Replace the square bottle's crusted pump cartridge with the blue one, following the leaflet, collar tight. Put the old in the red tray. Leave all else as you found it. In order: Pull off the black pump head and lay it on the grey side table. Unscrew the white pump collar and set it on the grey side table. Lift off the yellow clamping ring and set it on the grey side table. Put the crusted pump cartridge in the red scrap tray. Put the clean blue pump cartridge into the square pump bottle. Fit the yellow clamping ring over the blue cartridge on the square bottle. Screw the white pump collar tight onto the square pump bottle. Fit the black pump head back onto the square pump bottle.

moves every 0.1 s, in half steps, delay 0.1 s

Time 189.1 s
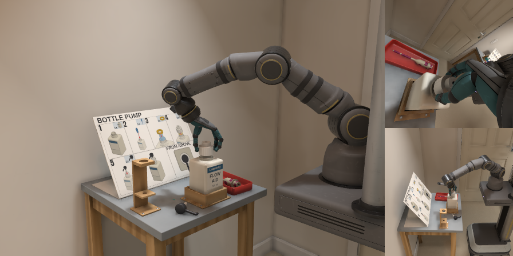C511 R511572523500600500597500525052t513507605i519570605m503572605e554504483

R497498500500380500500t500499500
R499498498500366500500t500501500
R499498498500356500500
R497498497500354500500
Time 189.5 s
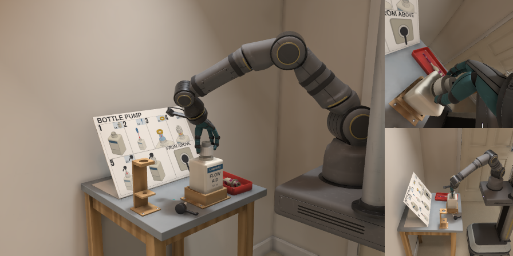C511 R511572523500600500562500578055t513505604i518573605m503573605e562495477

R499498496500352500500
R499500496500352500500
R500500494500352500500
R503500495498360501500
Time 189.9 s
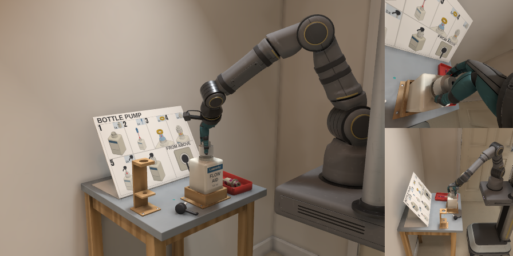C511 R510572522501600500485500599055t513505604i518573605m503573605e578484476

R503498497498386501500
R503498500498412501500
R501498502498430501500
R501500502498436501500
